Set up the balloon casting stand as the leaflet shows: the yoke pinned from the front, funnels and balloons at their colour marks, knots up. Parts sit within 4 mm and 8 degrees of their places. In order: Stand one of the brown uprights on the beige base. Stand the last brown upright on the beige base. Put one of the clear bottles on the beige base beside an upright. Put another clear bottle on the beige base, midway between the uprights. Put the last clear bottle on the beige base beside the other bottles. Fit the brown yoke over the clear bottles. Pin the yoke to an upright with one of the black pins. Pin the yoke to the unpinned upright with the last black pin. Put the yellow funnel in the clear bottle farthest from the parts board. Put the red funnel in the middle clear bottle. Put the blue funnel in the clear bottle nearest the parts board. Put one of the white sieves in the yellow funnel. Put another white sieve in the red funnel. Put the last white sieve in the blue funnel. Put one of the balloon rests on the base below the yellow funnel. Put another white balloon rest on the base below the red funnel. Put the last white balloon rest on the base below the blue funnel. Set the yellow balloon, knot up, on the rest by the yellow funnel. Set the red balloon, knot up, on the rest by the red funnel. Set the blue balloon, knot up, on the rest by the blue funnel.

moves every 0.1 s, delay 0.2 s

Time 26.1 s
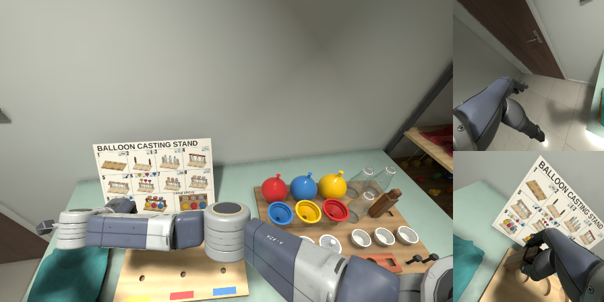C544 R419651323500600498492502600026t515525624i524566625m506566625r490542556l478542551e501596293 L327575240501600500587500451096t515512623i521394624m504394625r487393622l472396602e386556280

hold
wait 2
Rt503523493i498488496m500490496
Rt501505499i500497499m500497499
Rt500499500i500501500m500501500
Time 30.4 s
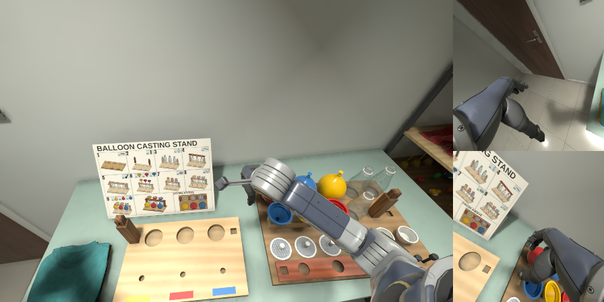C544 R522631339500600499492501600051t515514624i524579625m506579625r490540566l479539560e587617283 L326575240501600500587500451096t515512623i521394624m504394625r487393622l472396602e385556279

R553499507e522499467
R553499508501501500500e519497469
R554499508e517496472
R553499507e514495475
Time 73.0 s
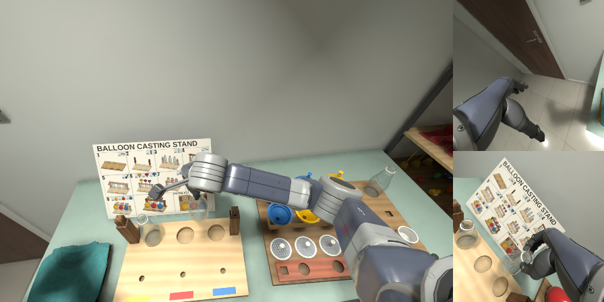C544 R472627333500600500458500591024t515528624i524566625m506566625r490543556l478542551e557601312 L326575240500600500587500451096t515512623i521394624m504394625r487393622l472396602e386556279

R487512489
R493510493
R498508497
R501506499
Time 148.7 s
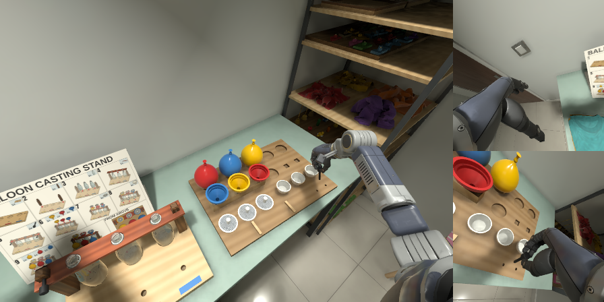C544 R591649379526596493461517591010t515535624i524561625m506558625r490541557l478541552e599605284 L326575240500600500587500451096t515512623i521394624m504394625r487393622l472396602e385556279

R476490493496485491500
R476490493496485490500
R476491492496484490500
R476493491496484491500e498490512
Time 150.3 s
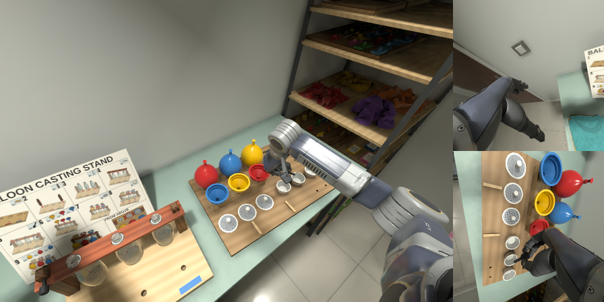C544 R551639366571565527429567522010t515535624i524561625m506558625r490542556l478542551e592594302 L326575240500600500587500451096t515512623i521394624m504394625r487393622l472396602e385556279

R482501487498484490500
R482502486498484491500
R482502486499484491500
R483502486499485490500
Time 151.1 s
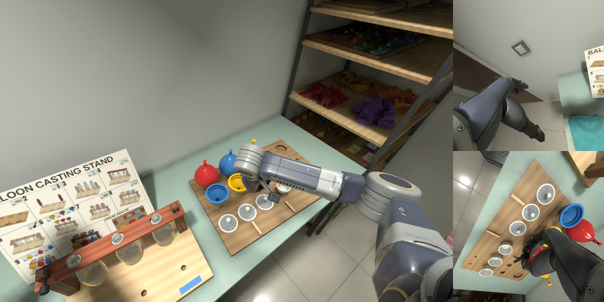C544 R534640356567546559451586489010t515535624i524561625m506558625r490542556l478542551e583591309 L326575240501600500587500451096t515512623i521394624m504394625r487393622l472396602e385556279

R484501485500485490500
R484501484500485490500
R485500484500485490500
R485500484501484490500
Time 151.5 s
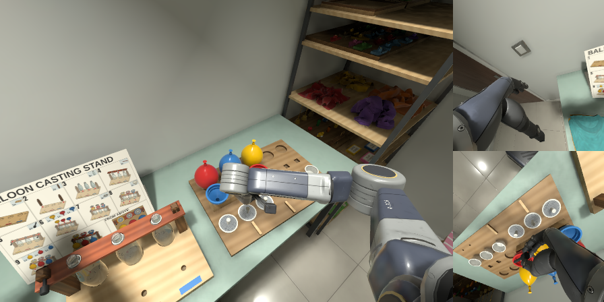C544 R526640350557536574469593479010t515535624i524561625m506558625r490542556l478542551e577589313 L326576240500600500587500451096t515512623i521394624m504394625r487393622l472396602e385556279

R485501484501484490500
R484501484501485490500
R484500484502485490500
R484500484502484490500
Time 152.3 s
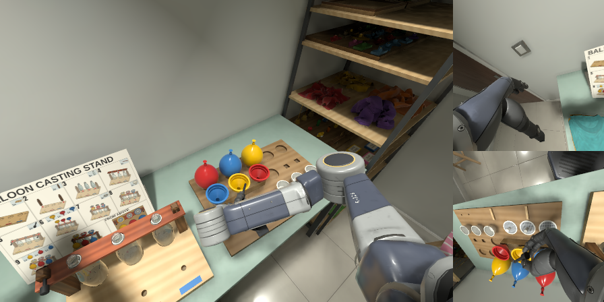C544 R510640338524519595511597478010t515535624i524561625m506558625r490542556l478542551e559586319 L326576240501600500587500451096t515512623i521394624m504394625r487393622l472396602e385556279

R483500483503484491500
R483500483504484490500
R483500483505485490500
R483500483505485491500
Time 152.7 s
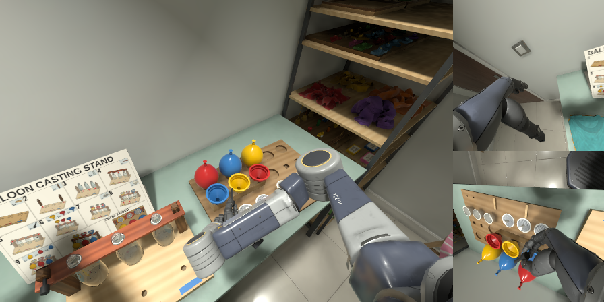C544 R501640331502512599529595487010t515535624i524561625m506558625r490542556l478542551e548586320 L326576240500600500587500451096t515512623i521394624m504394625r487393622l472396602e386556280

R481501483505485491500
R481500482505485491500
R480500481505484491500
R479500481506484491500
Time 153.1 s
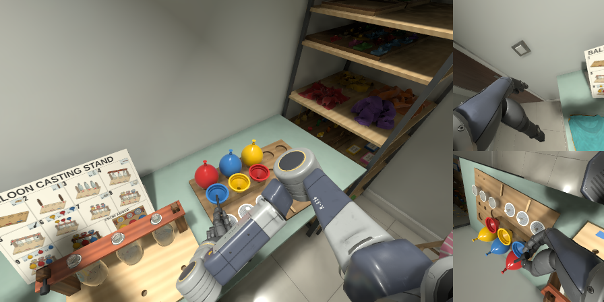C544 R492640324481506598544590503010t515535624i524561625m506558625r490542556l478542551e536586318 L326575240500600500587500451096t515512623i521394624m504394625r487393622l472396602e386556280

R479501481506485492500
R479501481506486492500e470498490
R481501483505488494500e473497490
R485502486504491495500
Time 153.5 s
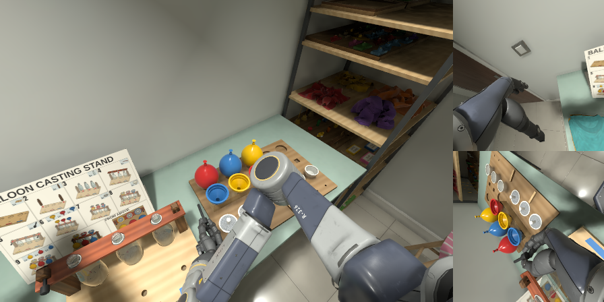C544 R481640315459502591553582522010t515535624i524561625m506558625r490542556l478542551e523585315 L326575240500600500587500451096t515512623i521394624m504394625r487393622l472396602e386557280

R489503489503494497500
R493505492502496498500
R498506496
R501507499
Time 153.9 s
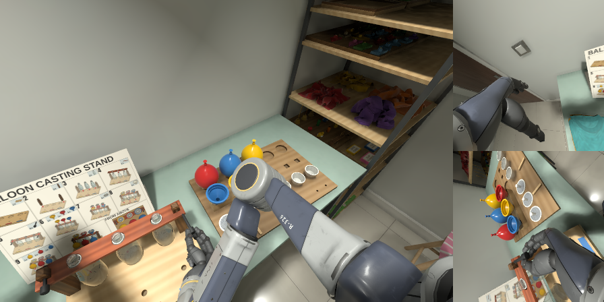C544 R474641310448500585555577534010t515535624i524561625m506558625r490542556l478542551e516586311 L326575240501600500587500451096t515512623i521394624m504394625r487393622l472396602e386556280

R501505499
R501503499
hold
hold
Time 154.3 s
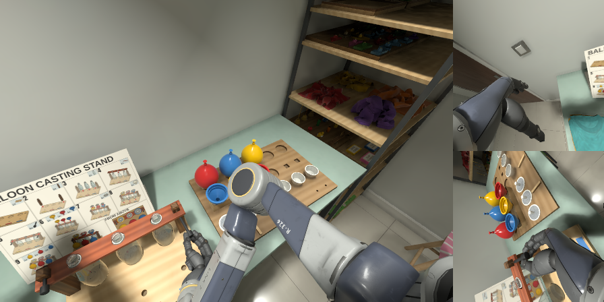C544 R474644309447500585555576534010t515535624i524561625m506558625r490542556l478542551e516587310 L326575240500600500587500451096t515512623i521394624m504394625r487393622l472396602e386556280

hold
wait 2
R497500503499502500500
R493500506498503499500
R493500508499503499500
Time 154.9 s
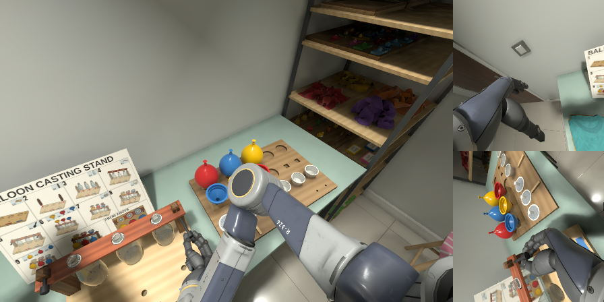C544 R473644309447500585555576534010t515535624i524561625m506558625r490542556l478542551e516587310 L326575240501600500587500451096t515512623i521394624m504394625r487393622l472396602e386556280

R493500509
R495500508500501500500
R496500507
R496500507
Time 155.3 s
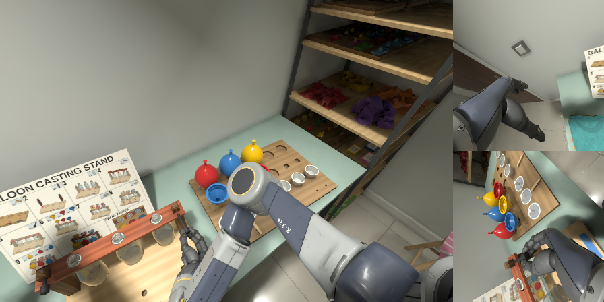C544 R470645314451502587557576531010t515535624i524561625m506558625r490542556l478542551e515586311 L326575240501600500587500451096t515512623i521394624m504394625r487393622l472396602e386556280

R497500506
R499500503
hold
hold
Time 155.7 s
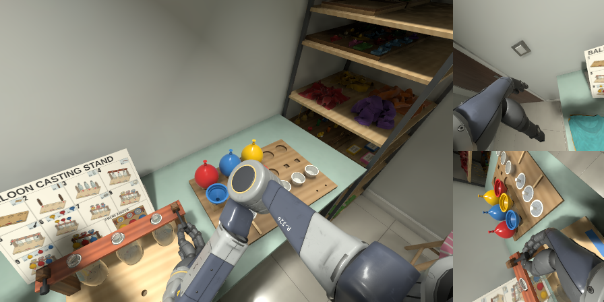C544 R468645317451502587557576530010t515535624i524561625m506558625r490542556l478542551e516585311 L326575240501600500587500451096t515512623i521394624m504394625r487393622l472396602e386556280

hold
hold
R499499503
R496499507
R495499509
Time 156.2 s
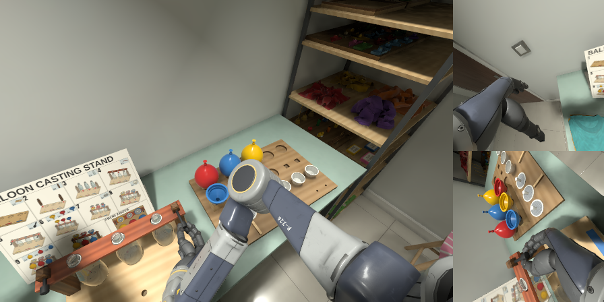C544 R468645317451502587557576530010t515535624i524561625m506558625r490542556l478542551e516585311 L326575240501600500587500451096t515512623i521394624m504394625r487393622l472396602e386556280

R495500509
R495500509i498493498m500496499r500501500
R496499508
hold
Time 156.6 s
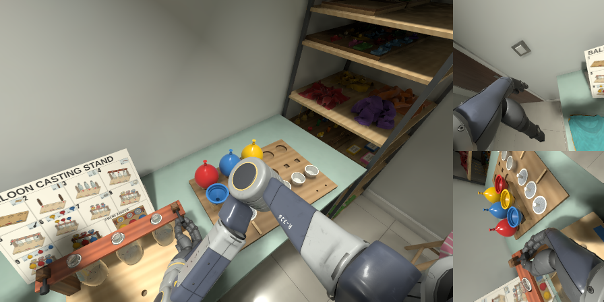C544 R465645322451502587557576530010t515535624i524561625m506558625r490543556l478542551e516584312 L326575240501600500587500451096t515512623i521394624m504394625r487393622l472396602e386556280

hold
R501500499
hold
hold
Rt500507498i499495498m500497499
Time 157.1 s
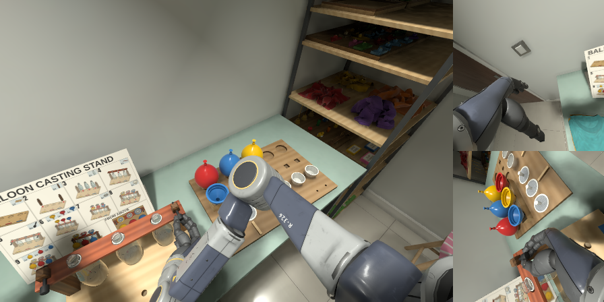C544 R464645323451502587557576530010t515535624i523561625m506558625r490543556l478542551e516584312 L326575240501600500587500451096t515512623i521394624m504394625r487393622l472396602e386556280

R501499499t500503499i500498499m500499499
Rt500499500i500501500m500501500
Rt500498500i500502500m500502500
Rt500497500i500503500m500504500
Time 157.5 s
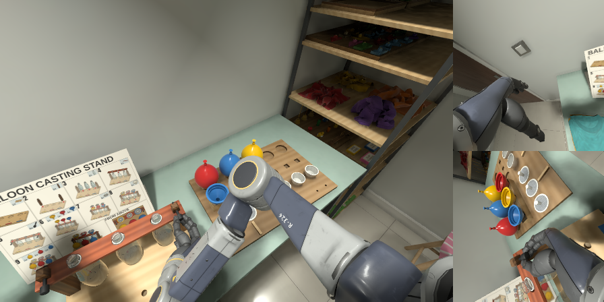C544 R464645323451502587557576530012t515534624i524562625m506559625r490543556l478542551e516584312 L326575240501600500587500451096t515512623i521394624m504394625r487393622l472396602e386556280

Rt500496500i500504500m500505500
Rt500489500i500512500m500513500r500498503l500499504
Rt500481500i500519500m500519500r500499503l500499503
Rt500476500i500524500m500524500r500498506l501498506
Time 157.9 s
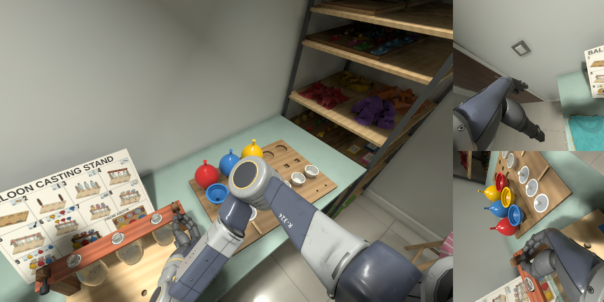C544 R464645323451502587557576530024t515528624i524568625m506566625r490543557l478541552e516584312 L326575240501600500587500451096t515512623i521394624m504394625r487393622l472396602e386556280

Rt500474500i500525500m500525500r500500504l501500503
Rt500476499i500520500m500525500r500500504l500500503
Rt500484498r500500502l500500502
Rt500491498i500506498r500500502
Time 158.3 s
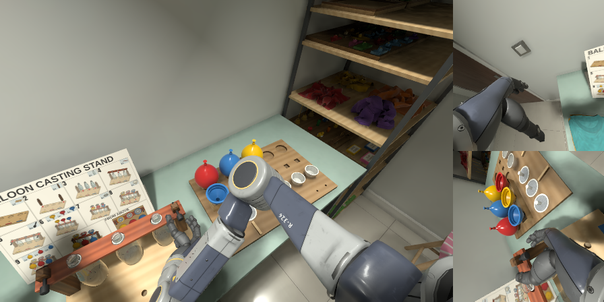C544 R464645323451502587557576530088t515496625i524600626m507598626r490541563l478540557e516583312 L326575240501600500587500451096t515512623i521394624m504394625r487393622l472396602e386556280

Ri500503499
Rr500499501l501500501
Rr500499501
hold
Rr500500501
hold
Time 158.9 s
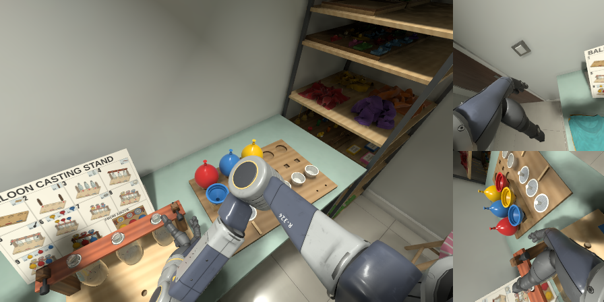C544 R464645323451502587557576530096t515487623i524606624m507606626r490541566l479539559e516584312 L326575240501600500587500451096t515512623i521394624m504394625r487393622l472396602e386556280

hold
Rl500499500
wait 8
R501498499
R502498498
R506499491
R511500485
R511496488499502502500
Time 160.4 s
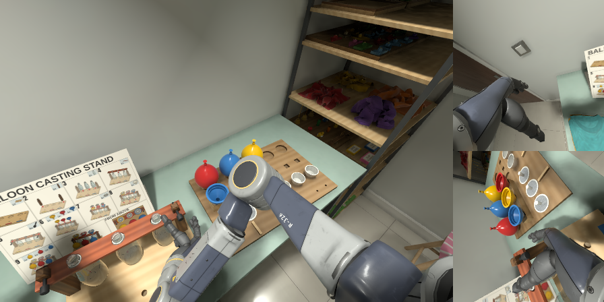C544 R465644321451502587557576530096t515487623i524606624m507606626r490541566l479539559e516584312 L326575240501600500587500451096t515512623i521394624m504394625r487393622l472396602e386556280

R510490497498505504500
R511484506496509507500
R511480511494511510500
R511479513494513511500
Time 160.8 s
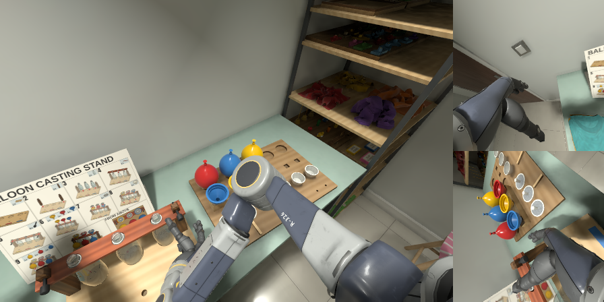C544 R470641320457503590554581523096t515487623i524606624m507606626r490541566l479539559e519583314 L326575240501600500587500451096t515512623i521394624m504394625r487393622l472396602e386556280

R511478514494514511500
R510479514494514512500
R510480513494513512500
R510481512493513511500
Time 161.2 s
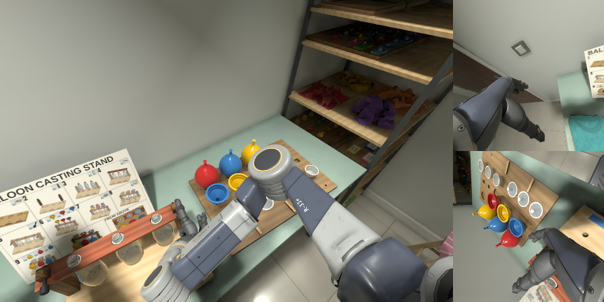C544 R475632326476506597542590505096t515487623i524606624m507606626r490541566l479539559e528581318 L326575240501600500587500451096t515512623i521394624m504394625r487393622l472396602e386556280

R510481513493514511500e516493506
R509482513494514512500
R509482513494514512500
R510483512494514512500
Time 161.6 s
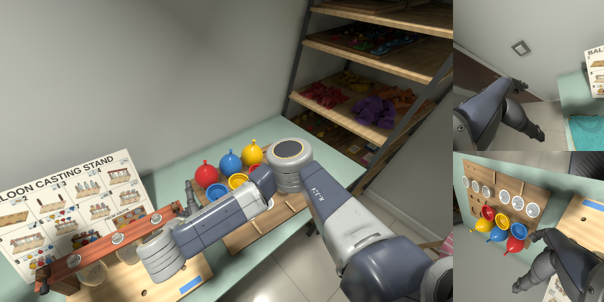C544 R479624332495514599525596488096t515487623i524606624m507606626r490541566l479539559e536578321 L326575240501600500587500451096t515512623i521394624m504394625r487393622l472396602e386556280

R510484512494513512500
R510485512494513511500e515495503
R510485513494514511500e514487504
R511486513493514511500e515489503
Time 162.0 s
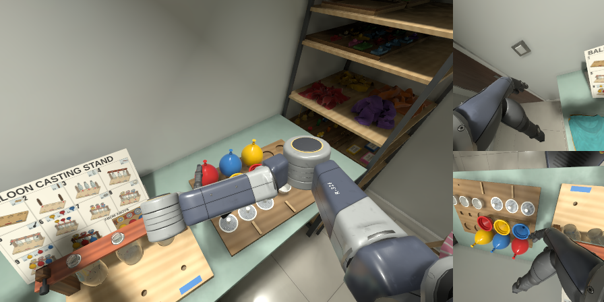C544 R484617338512524596504597475096t515487623i524606624m507606626r490541566l479539559e544577322 L326575240501600500587500451096t515512623i521394624m504394625r487393622l472396602e386556279

R512487513493513512500e516496501
R512489514494513512500
R513490515494514512500
R514492514493514511500
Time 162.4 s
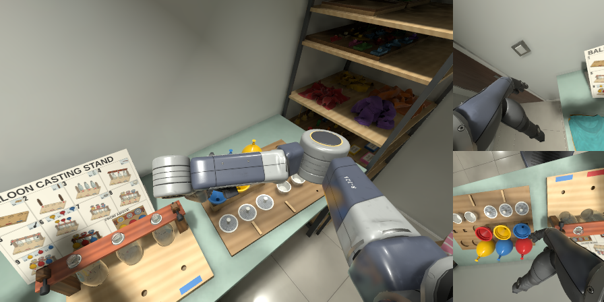C544 R489612344526537589481592467096t515487623i524606624m507606626r490541566l479539559e551575323 L326575240501600500587500451096t515512623i521394624m504394625r487393622l472396602e386556279

R514494515493514511500
R514496516494513511500
R514497516494513512500
R513498516494514512500
